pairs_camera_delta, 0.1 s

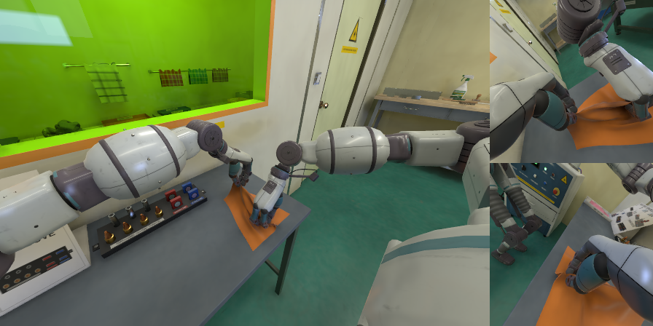R 77 208 587, -1 85 53, -75 35 -57, 0, tips 22 50 152, 30 70 154, 6 70 153. L -18 74 639, 0 85 53, -74 36 -57, 0, tips 21 -49 152, 30 -67 154, 6 -66 153. Base. Head -42 32. Camera 507, 0 -85 -53

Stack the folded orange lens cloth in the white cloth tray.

R: position x=+0 y=-1 z=-1 rotation rx=+0.1 ry=+0.0 rz=-0.1 thumb thumb_x=+0 thumb_y=+4 thumb_z=-1 index index_x=+0 index_y=-4 index_z=-1 middle middle_x=+0 middle_y=-1 middle_z=+0 | L: position x=+0 y=+0 z=+0 thumb thumb_x=+1 thumb_y=-6 thumb_z=-2 index index_x=-1 index_y=+4 index_z=-1 middle middle_x=+0 middle_y=+1 middle_z=+0 | base forward=+0 left=+0 turn_left=+0.0
